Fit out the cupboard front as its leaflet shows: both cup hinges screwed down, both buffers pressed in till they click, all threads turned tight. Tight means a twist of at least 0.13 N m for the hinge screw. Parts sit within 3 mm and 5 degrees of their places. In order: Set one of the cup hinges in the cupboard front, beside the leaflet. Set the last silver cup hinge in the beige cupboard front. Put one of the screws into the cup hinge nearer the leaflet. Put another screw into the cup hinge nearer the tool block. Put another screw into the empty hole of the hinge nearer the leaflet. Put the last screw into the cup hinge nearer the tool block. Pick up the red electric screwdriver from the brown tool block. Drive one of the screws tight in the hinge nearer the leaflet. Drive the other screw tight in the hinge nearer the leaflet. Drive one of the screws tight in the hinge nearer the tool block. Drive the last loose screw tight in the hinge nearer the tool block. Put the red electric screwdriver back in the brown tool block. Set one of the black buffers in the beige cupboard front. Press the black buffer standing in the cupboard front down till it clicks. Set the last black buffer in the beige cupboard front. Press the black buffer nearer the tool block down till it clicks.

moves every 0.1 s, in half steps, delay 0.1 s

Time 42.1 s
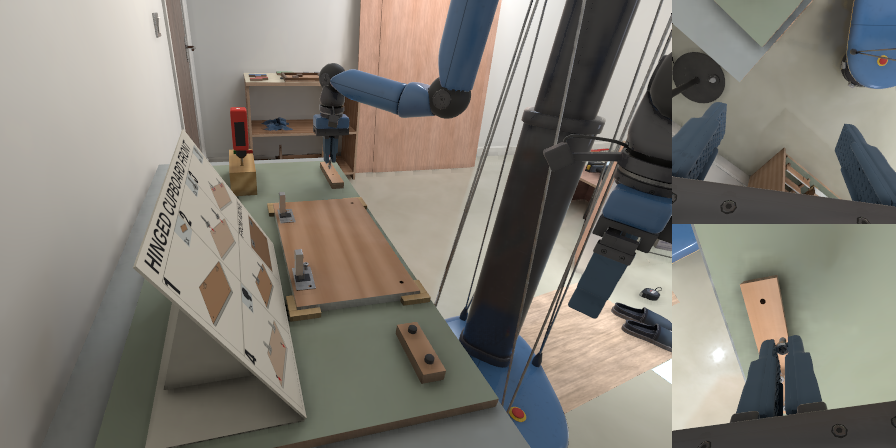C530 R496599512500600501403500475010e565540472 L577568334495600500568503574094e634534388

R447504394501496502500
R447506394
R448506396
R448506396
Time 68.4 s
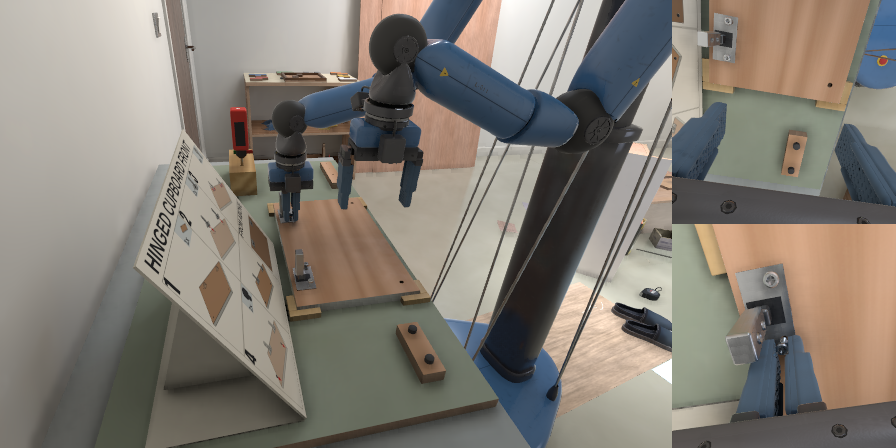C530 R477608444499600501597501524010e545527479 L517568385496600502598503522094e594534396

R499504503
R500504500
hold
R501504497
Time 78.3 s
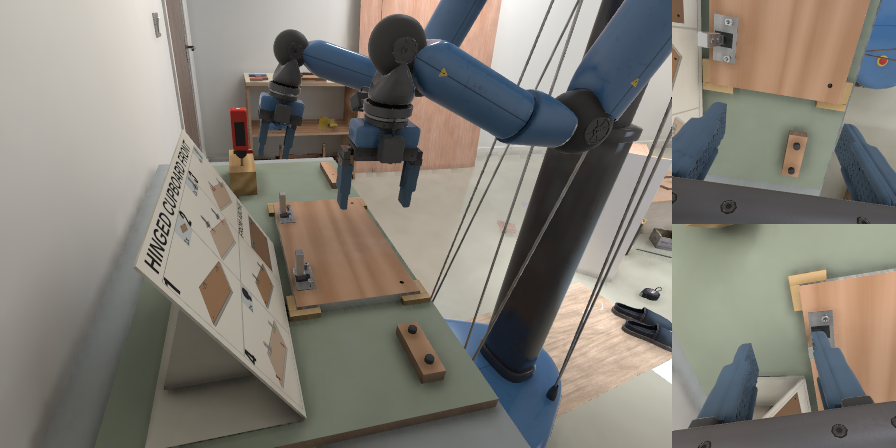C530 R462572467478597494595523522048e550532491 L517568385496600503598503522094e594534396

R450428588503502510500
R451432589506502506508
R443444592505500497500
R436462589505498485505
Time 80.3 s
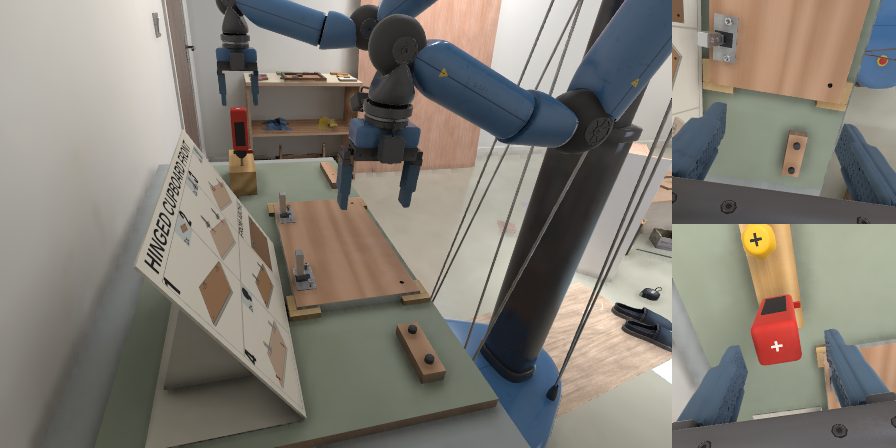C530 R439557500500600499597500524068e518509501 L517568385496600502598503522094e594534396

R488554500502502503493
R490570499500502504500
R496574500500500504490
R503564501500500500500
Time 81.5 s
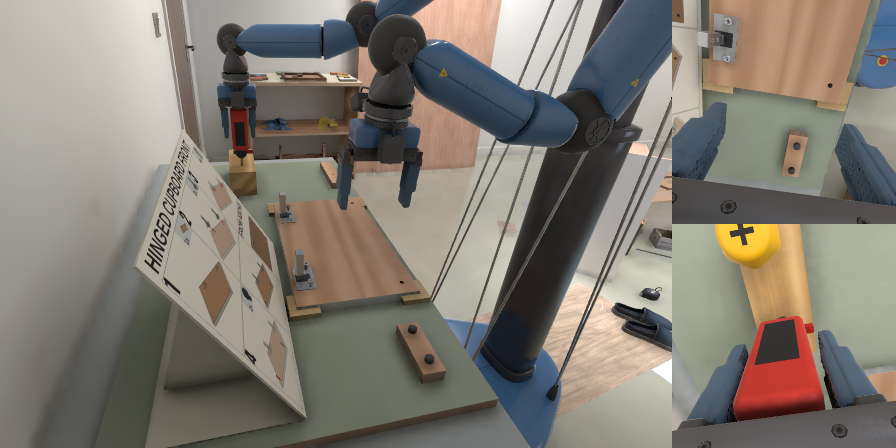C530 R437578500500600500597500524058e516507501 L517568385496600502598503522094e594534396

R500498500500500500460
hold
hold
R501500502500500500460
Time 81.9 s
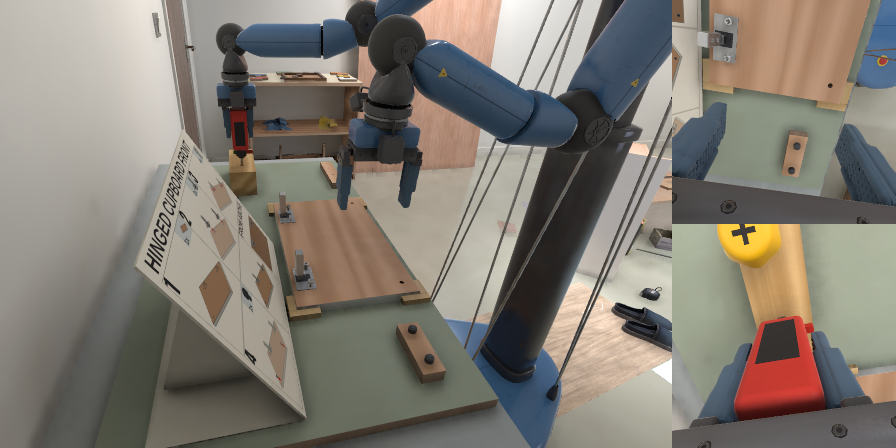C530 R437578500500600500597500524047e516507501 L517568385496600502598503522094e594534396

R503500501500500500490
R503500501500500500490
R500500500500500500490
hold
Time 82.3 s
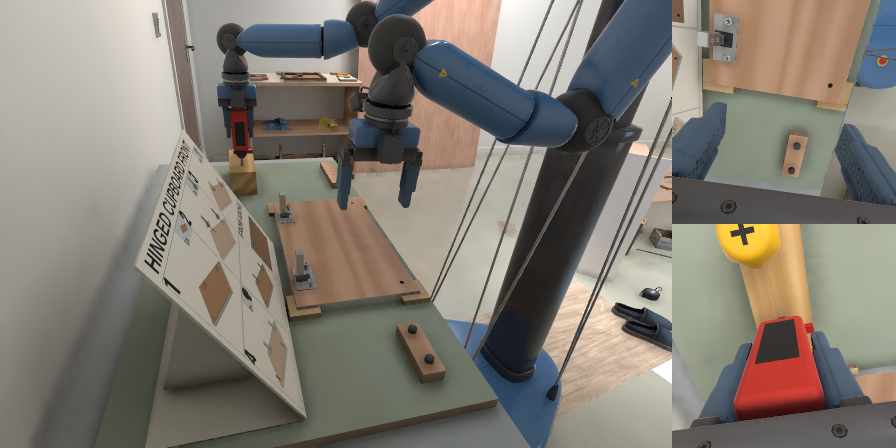C530 R437578500500600500597500524046e517507501 L517568385496600503598503522094e594534396

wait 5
R501500502
hold
hold
R501482502 L512494486510488513500
R501466502501500502500 L527486470522474526500
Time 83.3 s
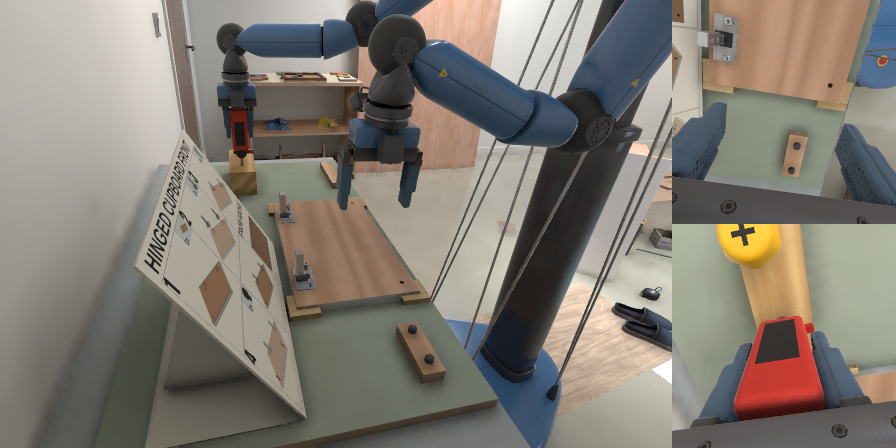C530 R437577500500600500597500524046e517507501 L517568384492600505597506525094e597535395

R502452499 L544480453536460537500
R502444499 L556474441544448544500
R502440499500500500500 L561468434549440543500
R503438498 L560466432551436540500
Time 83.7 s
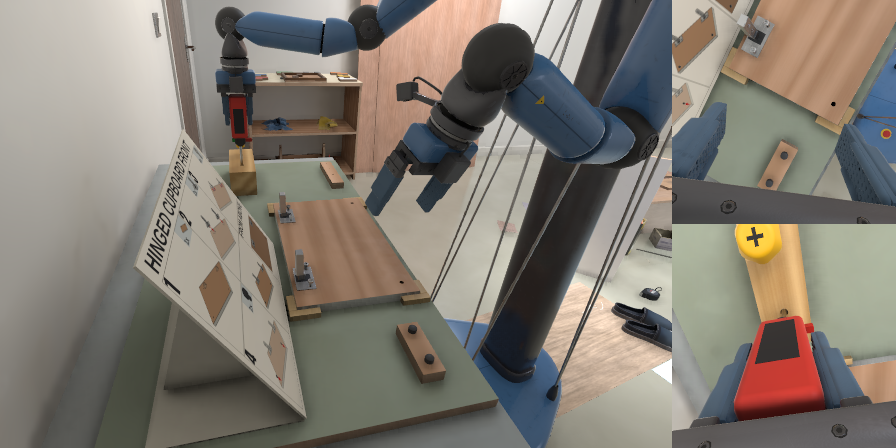C530 R437566500499600500597501524046e518508501 L529562372457586526575519563094e618540396

R504438491500500504500 L552468435554436536500
R507442477499500510500 L547472438550442533500
R521466446497500518500 L537480453538454524500
R535490414496500525500 L526486469526470517500
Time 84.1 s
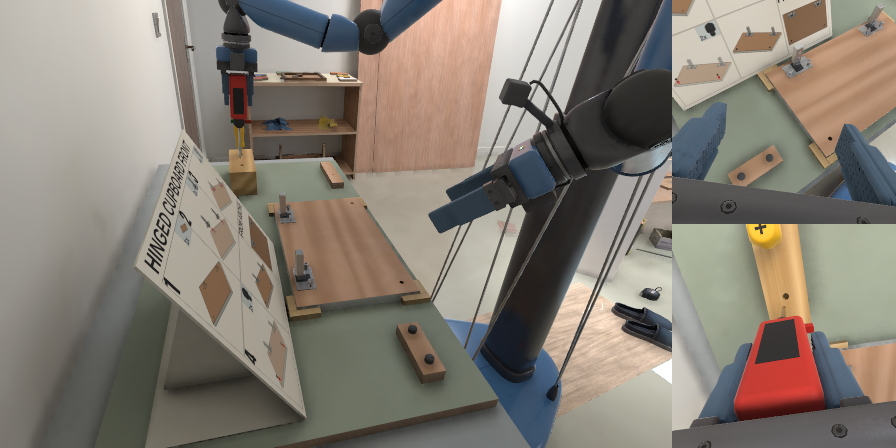C530 R440555494491600499597509523046e523514498 L539556359426562527538504593094e629540404

R544500402497500523500 L515492482514486508500
R544500402494500517500 L505498492504496502500
R543500403493498511500
R543502403493498509500
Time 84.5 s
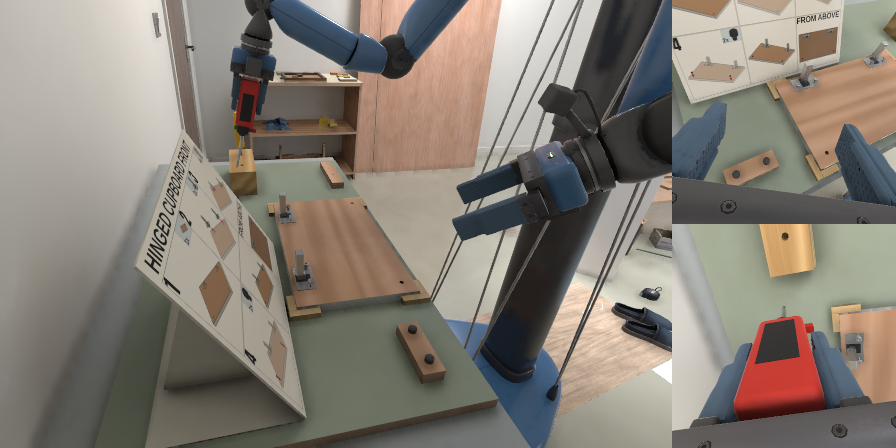C530 R450555472477597496594524523046e537525491 L541555356422557526531500595094e630540405

R544502405492498507500
R546502405491496505500
R547500403490496503500
R547498403492496502500
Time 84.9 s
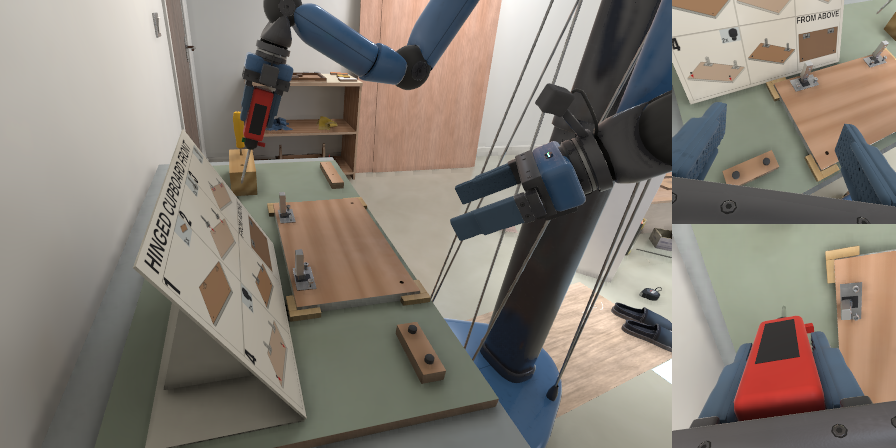C530 R460556450473596489593529524046e545528485 L540555357422557526532500595094e630540405

R547498403494496501500
R544500402493496500500
R543502403494496497500
R543500403495496496500
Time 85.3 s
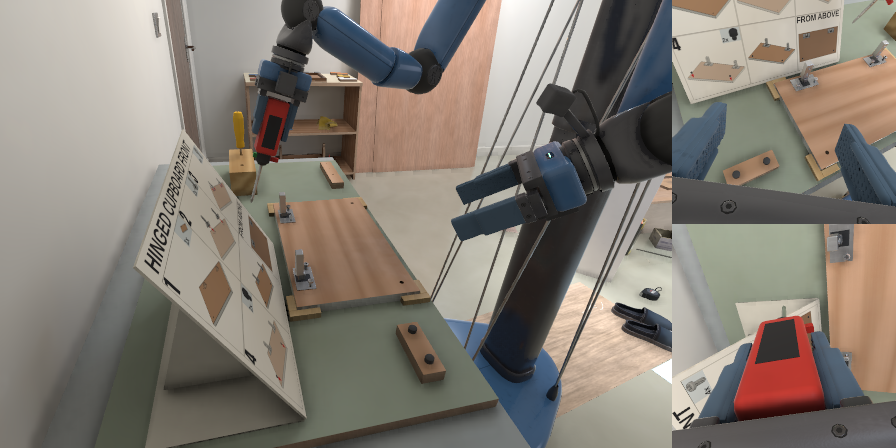C530 R470557428474595484592530525046e549528478 L541555357422557526532500595094e630540405

R543498403495498496500
R542498401495498496500
R542498401498498492500
R540498402499500491500
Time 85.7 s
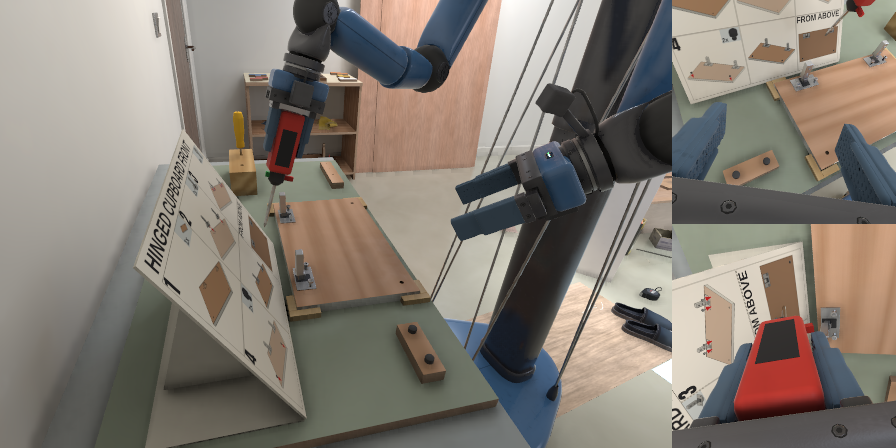C530 R479557406478596482593526526046e549525468 L541555357422557526532500595094e630540405

R540498402501500490500
R541502408505500488500
R540522430515502482500
R536544455522506475500
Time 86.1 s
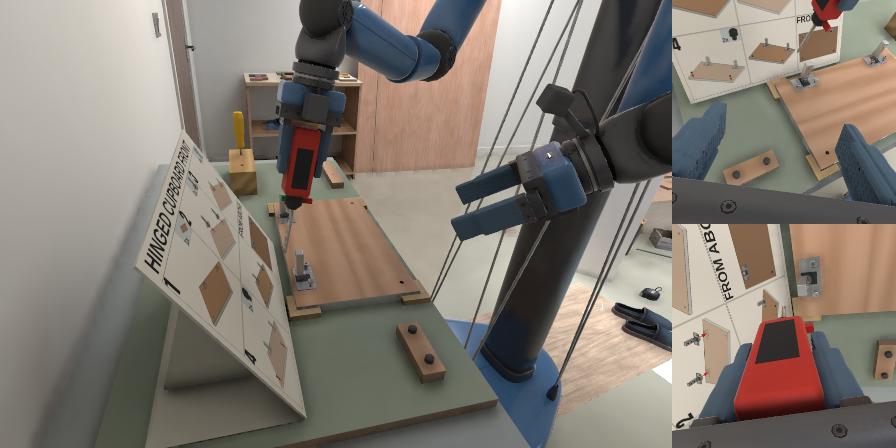C530 R488560387488599488595514526046e546515454 L541555356422557526532500595094e630540405

R527546479520506479500
R515538494515502486500
R505522501508500493500
hold
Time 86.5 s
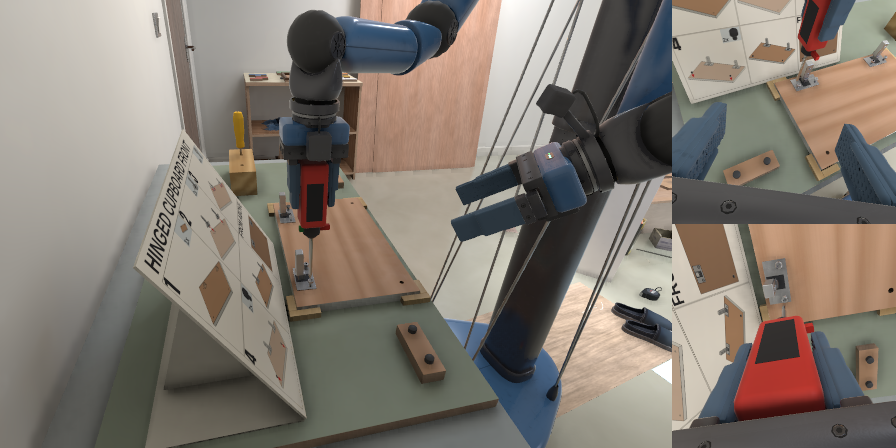C530 R492569384500600500597500525046e542505446 L540555356422557526532500595094e630540405

hold
hold
hold
hold
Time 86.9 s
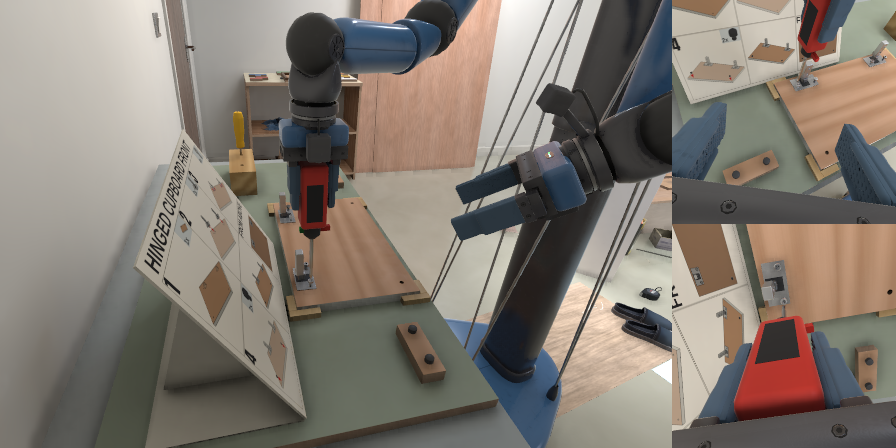C530 R492569384500600500597500524046e542506446 L541555357422557526532500595094e630540405

R500502504
R501506509
R500508507
R500510504
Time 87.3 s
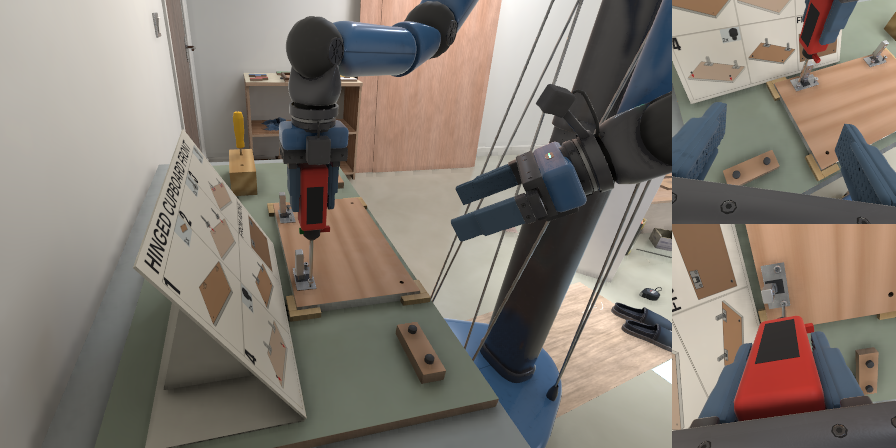C530 R492571385500600500597500524046e542507447 L541555357422557526532500595094e630540405

R501512502
R501512502
R501516502
R500520500
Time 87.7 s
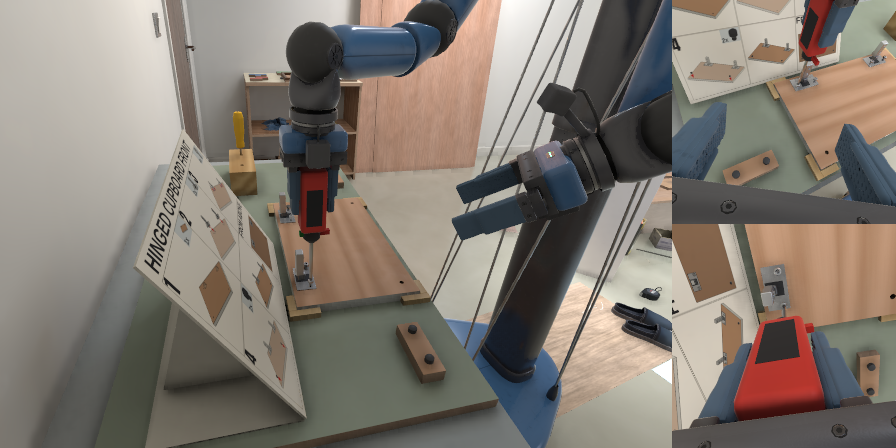C530 R492572385500600500597500524046e542506447 L541555357422557526532500595094e630540405

R500522500
L496502498
R501524502
hold
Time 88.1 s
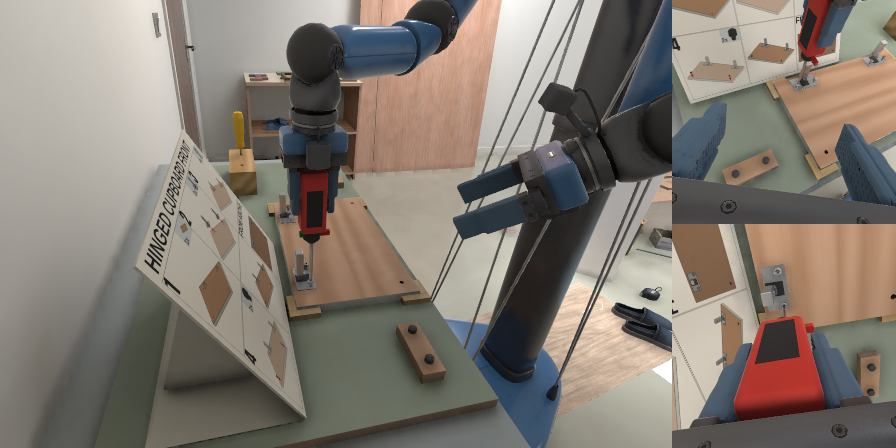C530 R492572385500600500597500524046e542505446 L541555357422557526532500595094e630540406

R501524502
hold
R501524502
hold
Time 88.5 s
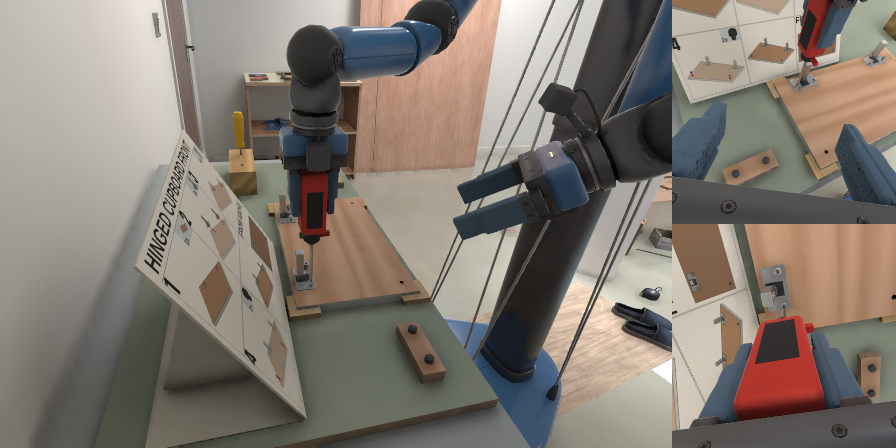C530 R492572385500600500597500525046e542505446 L541555357422557526532500595094e630540406

R501524502
hold
R501524502
hold
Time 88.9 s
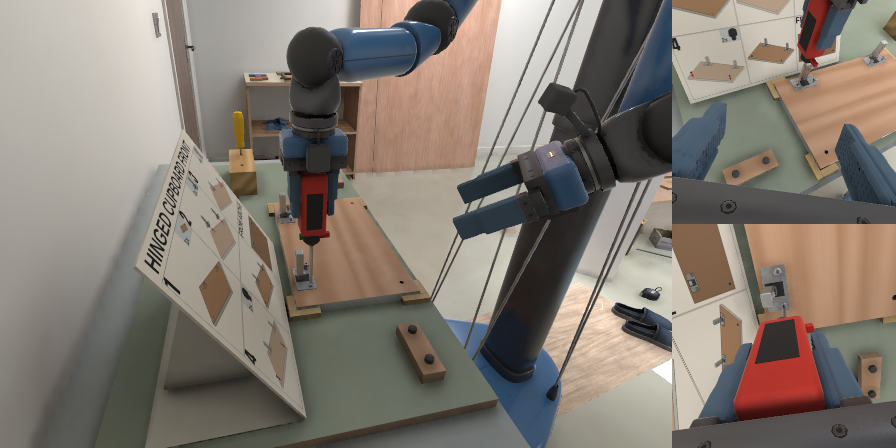C530 R492573385500600500597500525046e542505446 L541555357422557526532500595094e630540405

hold
R501522502
R501522502
R501522502
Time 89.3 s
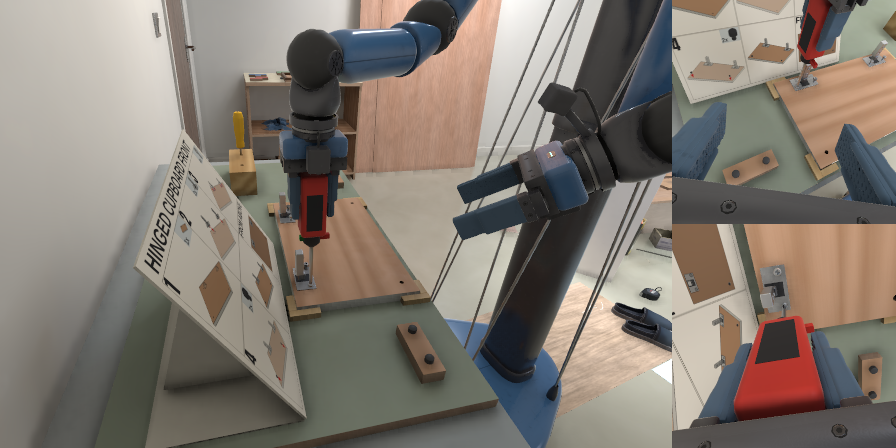C530 R492574385500600500597500525046e542505446 L541555357422557526532500595094e630540405

hold
hold
R501520502
hold
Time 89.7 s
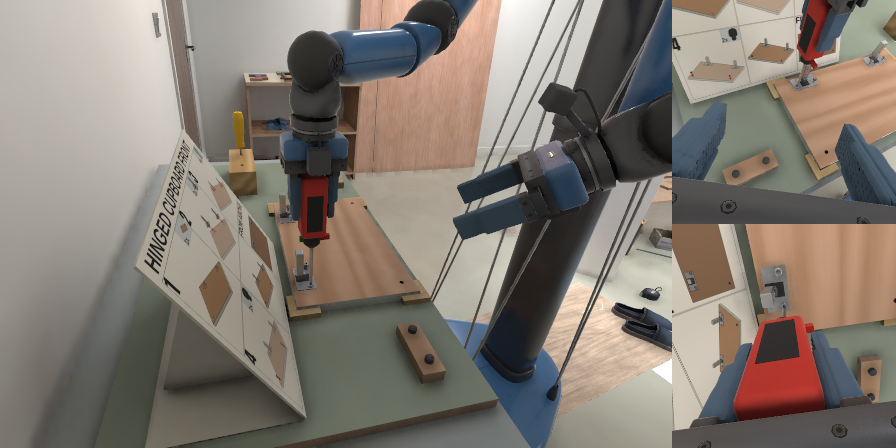C530 R492574385499600500597500526046e542505446 L541555357422557526532500595094e630540405

hold
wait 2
R501514502500500500500
R501508502500498500500
R501500502500498500500
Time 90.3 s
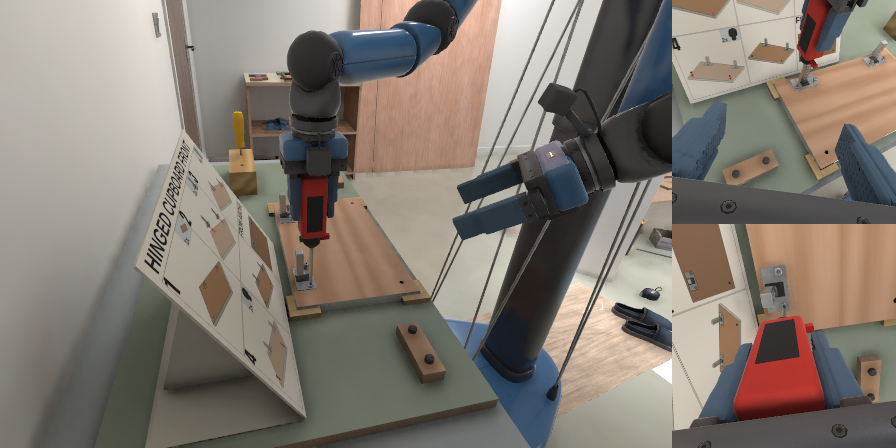C530 R492574385499600500596500527046e542506446 L541555357422557526532500595094e630540405

R499490503500498500500
R500472504
R498458513
R496470540503504498500
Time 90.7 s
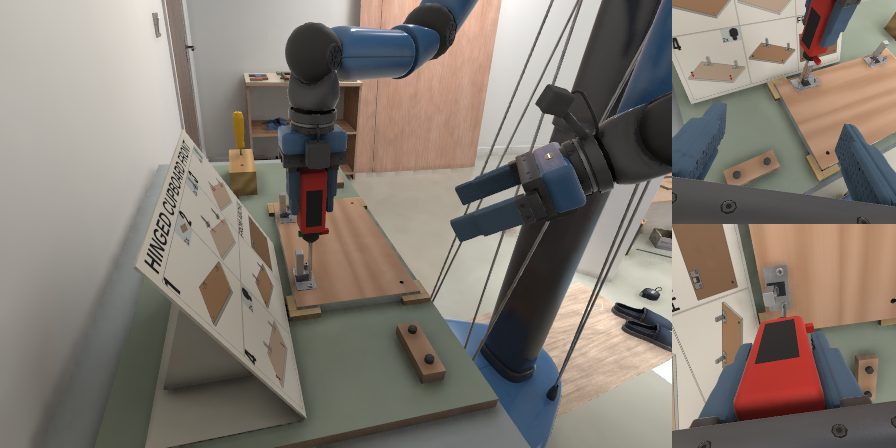C530 R491569386499600500596500528046e543508448 L540555356422557526532500595094e630540405

R491488559506506494500
R487500549503504498500
R488502528498504504500
R495502512
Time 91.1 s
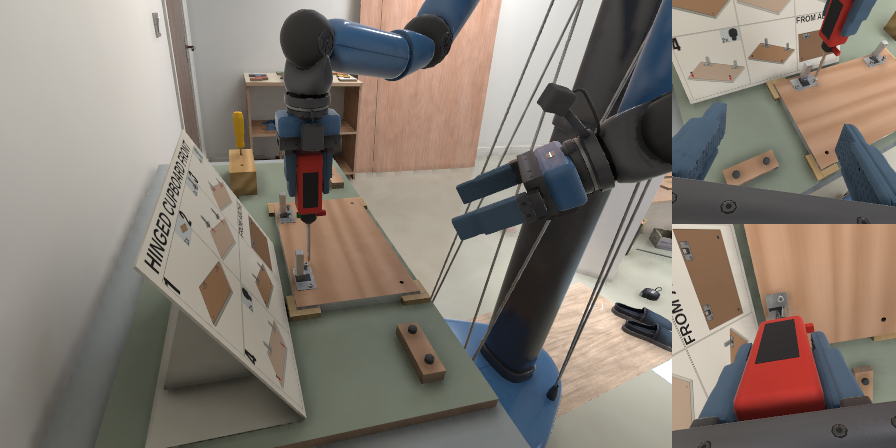C530 R489568396500600502597499524046e543513454 L541555357422557526532500595094e630540405

hold
hold
hold
hold
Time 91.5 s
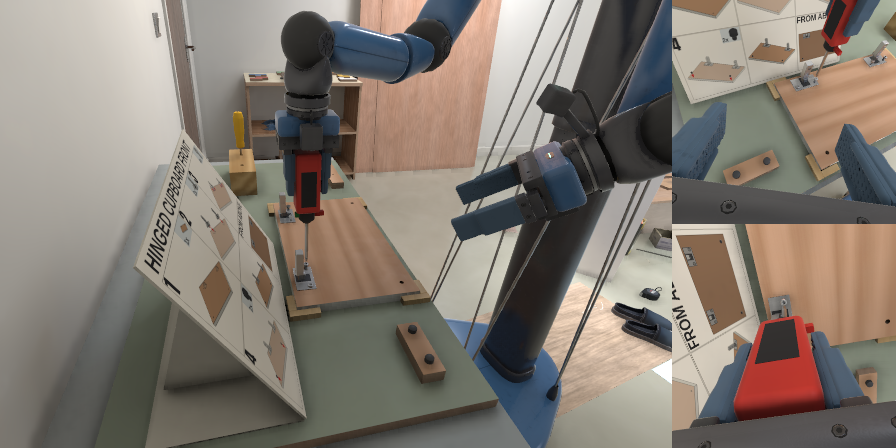C530 R489569396500600501597500524046e543514454 L541555356422557526532500595094e630540405

hold
R499502505
R498506508
R499510505
R501510502
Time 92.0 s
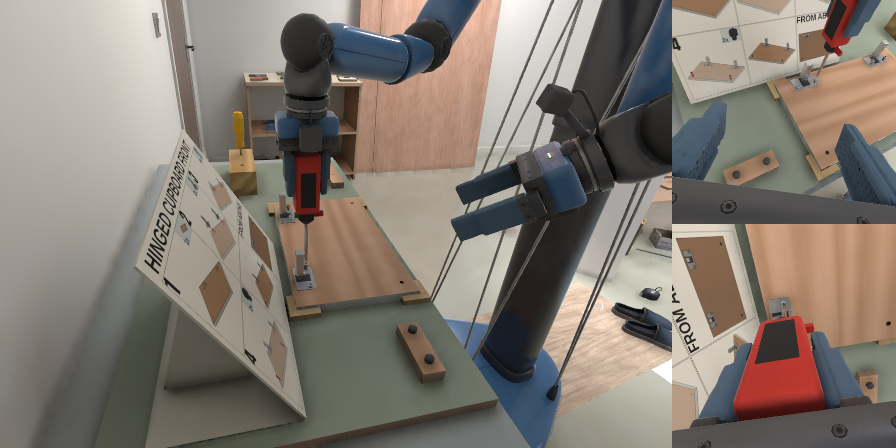C530 R488570398500600501597500524046e543514455 L541555357422557526532500595094e630540405

R500512500
R500512500
R501516502
R501520502
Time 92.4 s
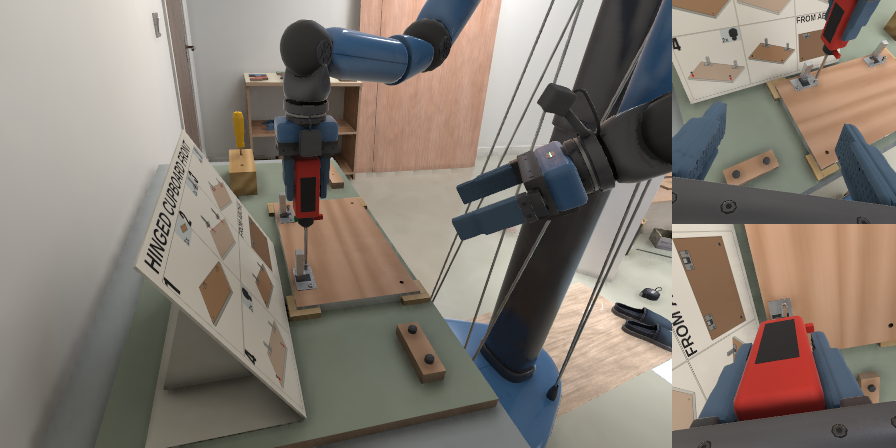C530 R489571397500600501597500524046e543514455 L541555357422557526532500595094e630540405

R501522502
hold
R500524500
hold
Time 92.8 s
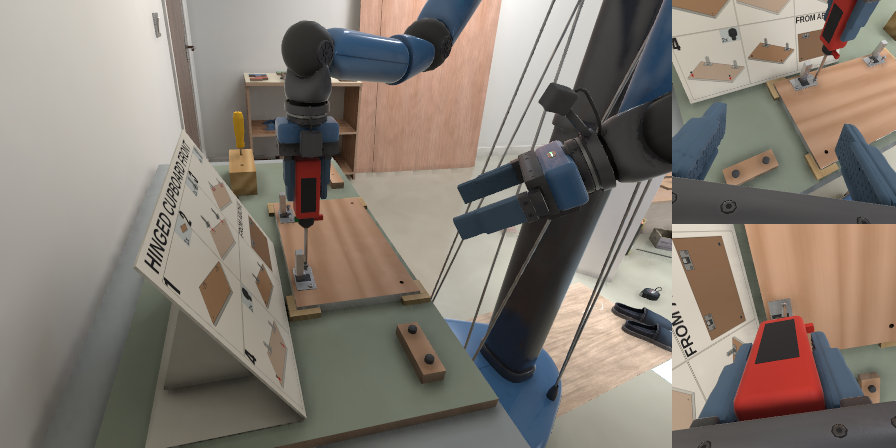C530 R489572397500600501597500524046e543513454 L541555357422557526532500595094e630540406

R501524502
hold
R499524503
R499524503
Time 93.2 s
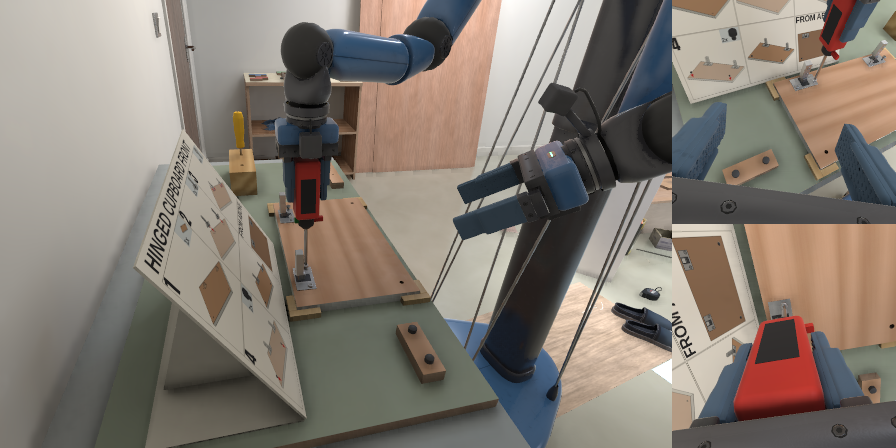C530 R489572397500600501597500524046e543513454 L541555357422557526532500595094e630540406

R501524502
R501524502
hold
R501524502
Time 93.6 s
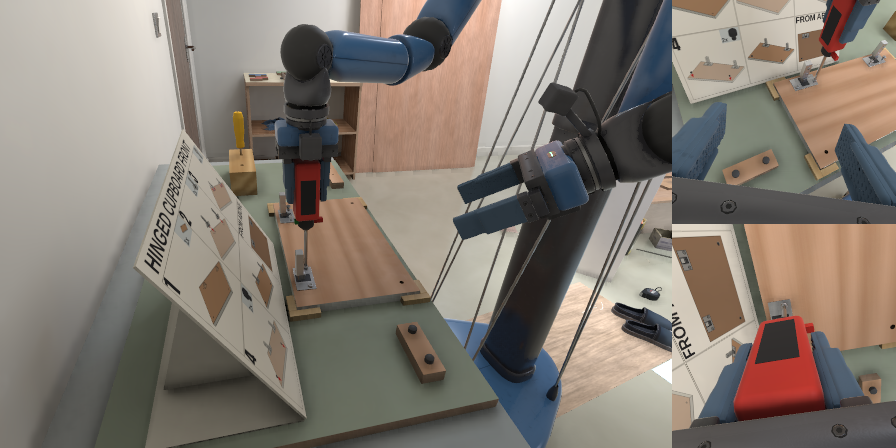C530 R489573397500600501597500524046e543513454 L541555357422557526532500595094e630540405

hold
R501524502
hold
hold
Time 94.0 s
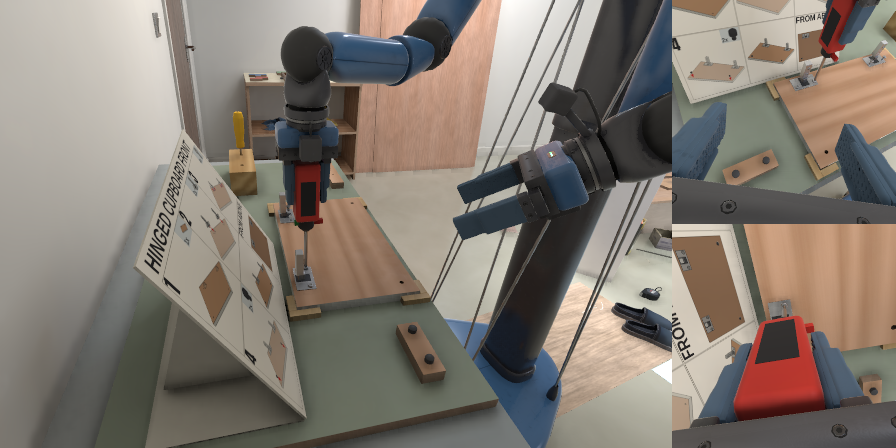C530 R489573397500600501597500524046e543513454 L541555357422557526532500595094e630540405

R501522502
hold
hold
hold
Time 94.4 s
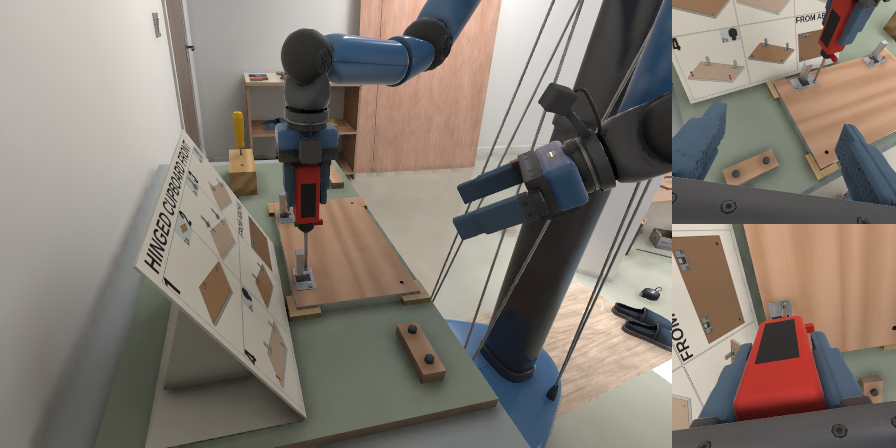C530 R489574397500600501597500524047e543513454 L541555357422557526532500595094e630540405

R499520503
hold
hold
hold
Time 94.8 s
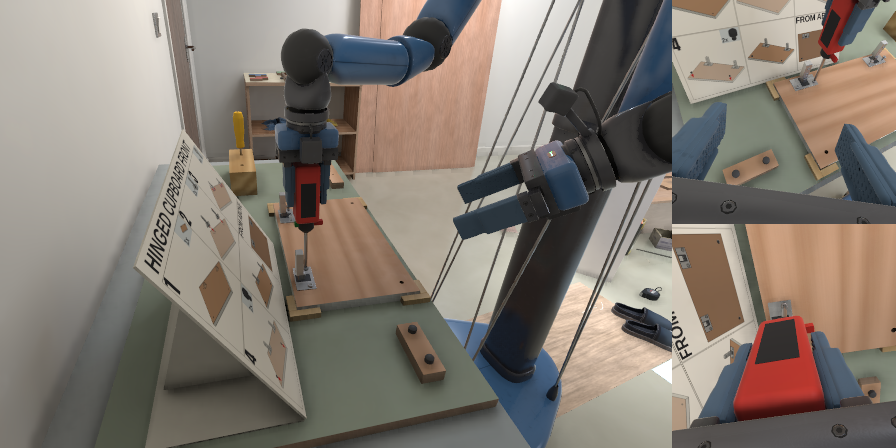C530 R489574397500600501597500526046e543513454 L541555357422557526532500595094e630540405

R501514502500500500500
R501508502500498500500
R501500502500498500500
R501490502500498500500
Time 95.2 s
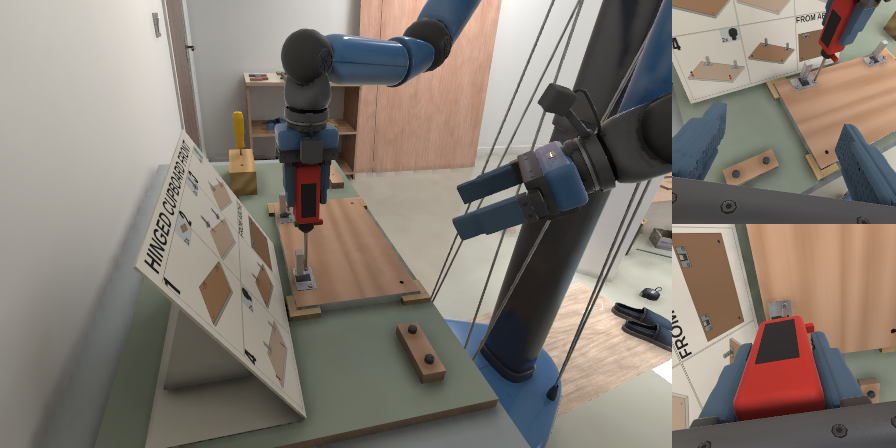C530 R488574397500600501596500527046e543514455 L541555357422557526532500595094e630541405

R501476502
R506462503
R526464513
R544474520
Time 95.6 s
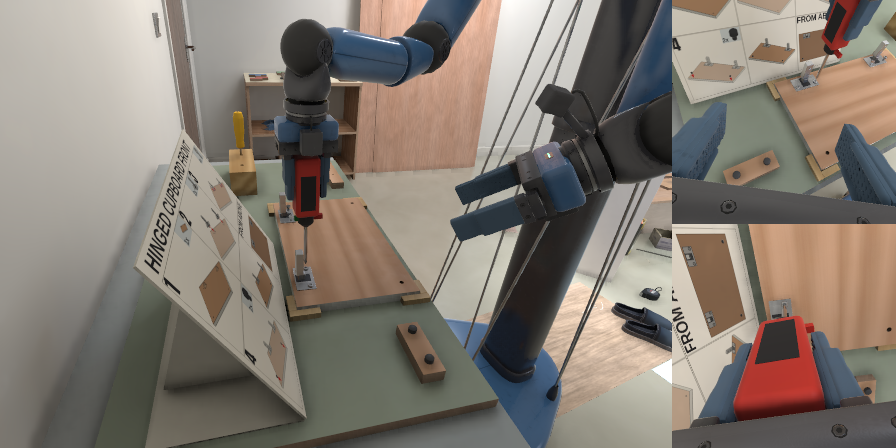C530 R489569398500600501596500528046e545516456 L540555356422557526532500595094e630540405

R547484521
R538490517
R522494510
hold
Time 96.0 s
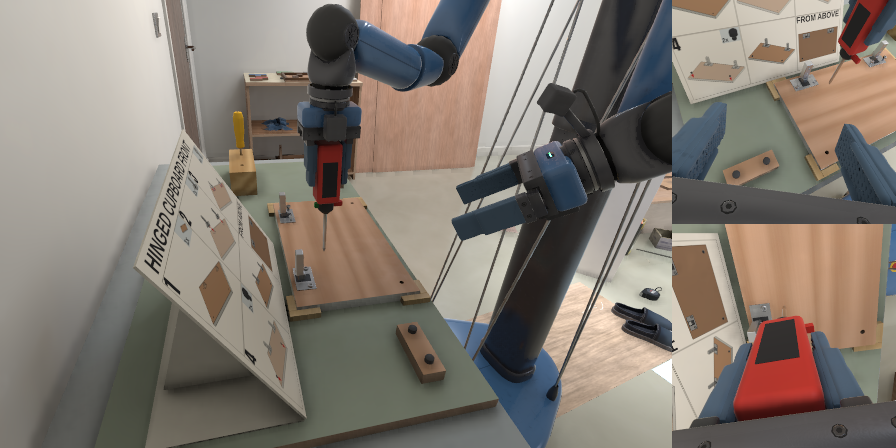C530 R499566402500600501596500528046e551522460 L541555357422557526532500595094e630540405

hold
hold
hold
B499494500
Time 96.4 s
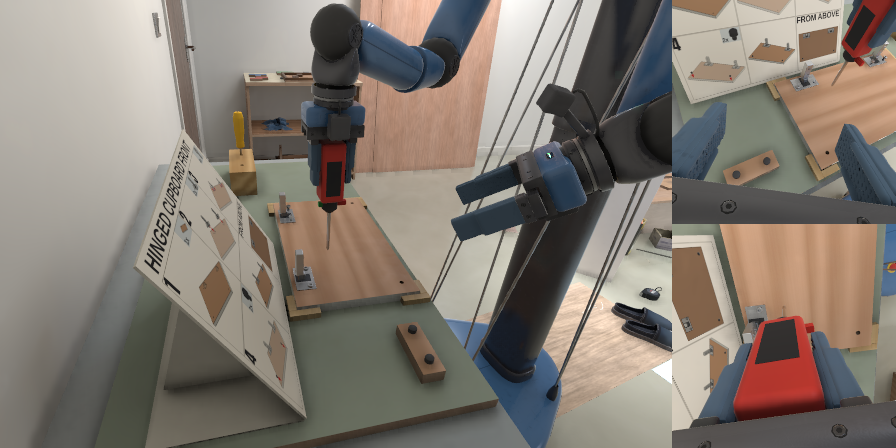C530 R499566402500600501596500528046e551522460 L541555356422557526532500595094e630540405

B498483501
B496471501
B494461501
B493454501
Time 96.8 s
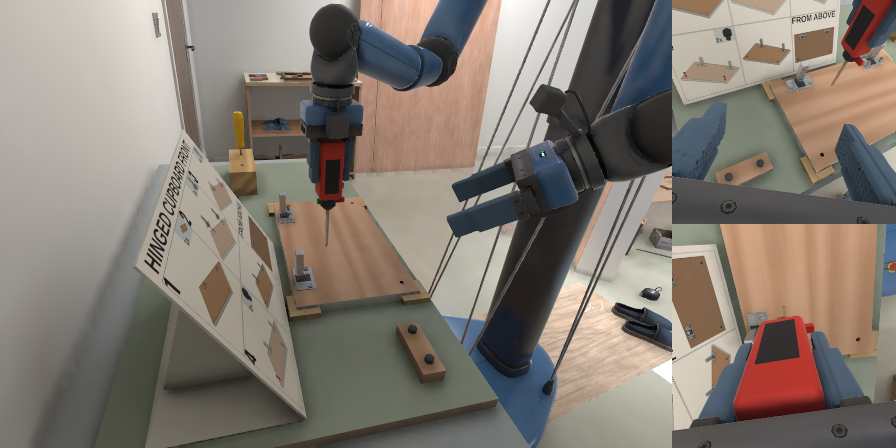C530 R497566409500600502596500528046e548522471 L539556363422557526532499595094e627540417

B493450501
B493450501
B493453502
B494459502
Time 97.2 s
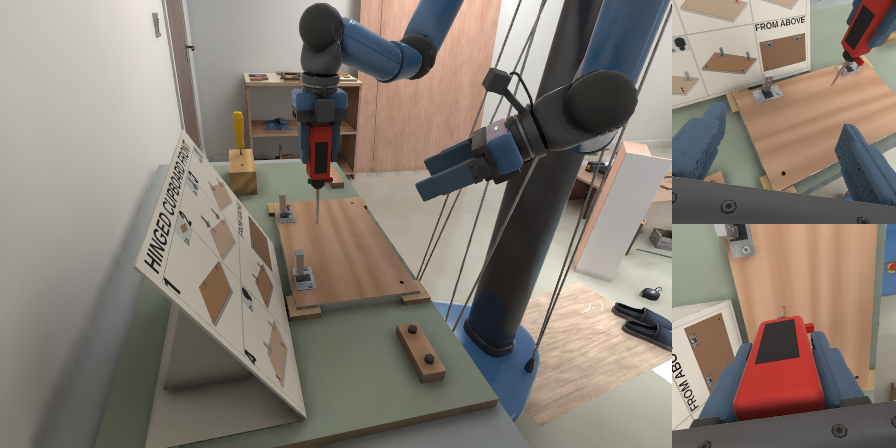C530 R491566433500600501596500528046e543522493 L533555387422558525531500595094e622540439

B495467501
R508496498 B496476500
B498487500
hold
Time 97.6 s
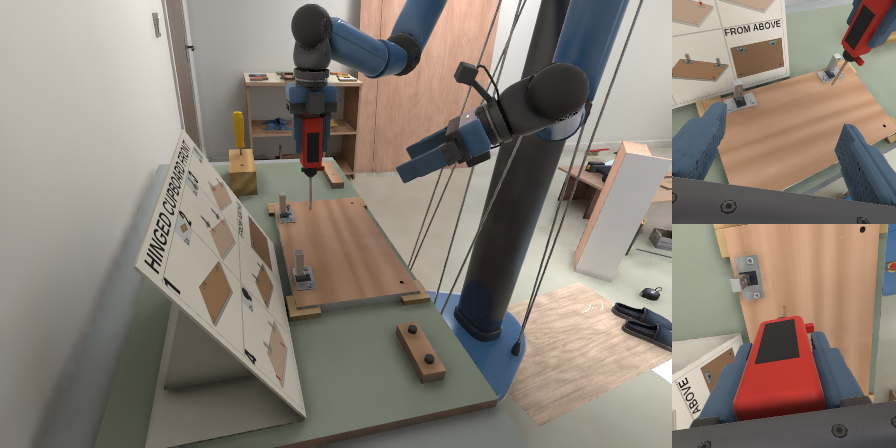C530 R488566446500600501596500528046e540522504 L530555400422558525531500595094e620540450

hold
hold
hold
hold
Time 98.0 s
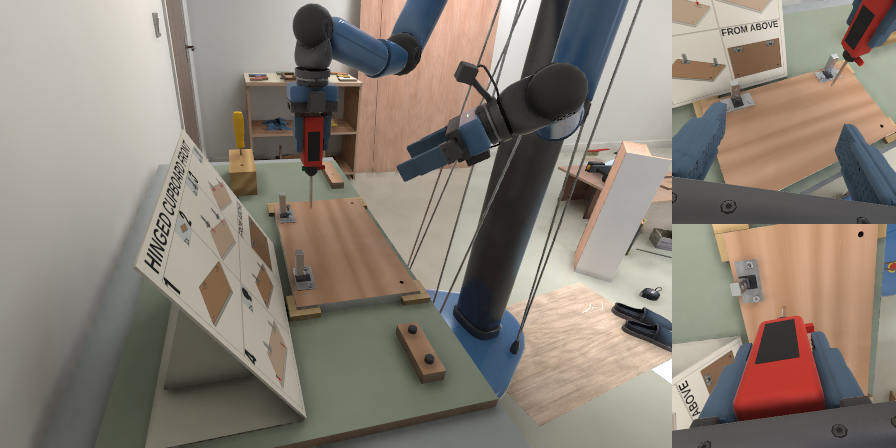C530 R488566444500600502596500529046e540522504 L530555399422557525531500595094e620540450

hold
hold
hold
hold
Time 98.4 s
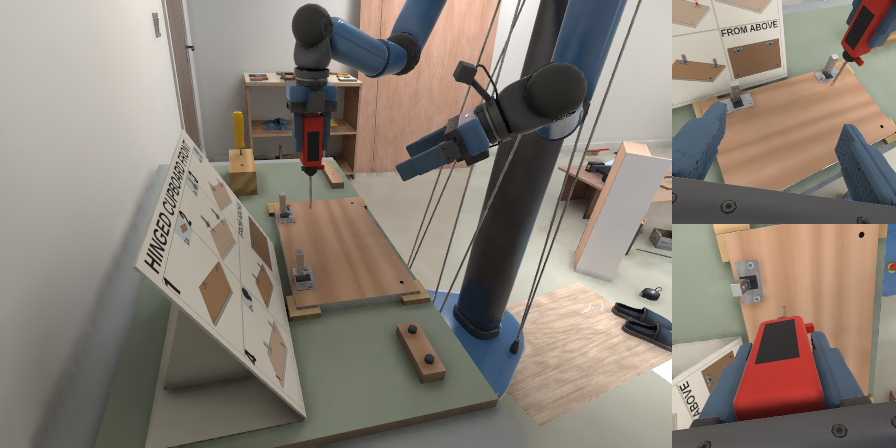C530 R488566446500600501596500528046e540522504 L530555400422557525531500595094e620540450

hold
R473498497500504500500
R443498499498506501500
R445506502498506501500
